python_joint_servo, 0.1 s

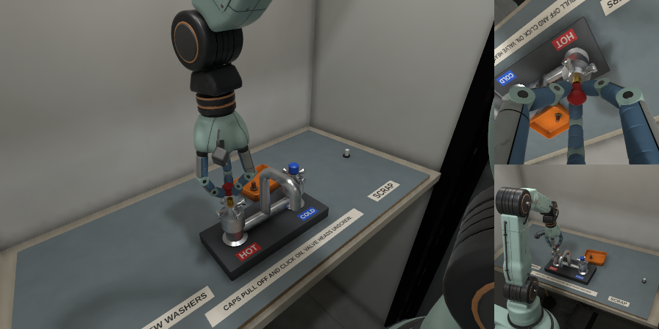R joints -12 2 122 -2 48 -17, 352 72 174, 0 0 -100, 87 49 0, 15, tips 0 -14 145, 13 8 145, -16 8 146. Torso joints 279. Base. Camera -1 254 456, 72 -47 -51, -58 -81 -8
arm.servo_j([-0.201, 0.035, 2.132, -0.033, 0.843, -0.294])
arm.gripper.move(0.015)
arm.move_thumb(0.000, -0.014, 0.145)
arm.move_index(0.013, 0.008, 0.145)
arm.move_middle(-0.016, 0.008, 0.146)
torso.move(0.279)
base.move(0.000, 0.000, 0.000)

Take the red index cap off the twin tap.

arm.servo_j([-0.218, 0.025, 2.108, -0.035, 0.878, -0.277])
arm.gripper.move(0.000)
arm.move_thumb(0.000, 0.000, 0.138)
arm.move_index(-0.005, -0.001, 0.134)
arm.move_middle(0.005, -0.002, 0.133)
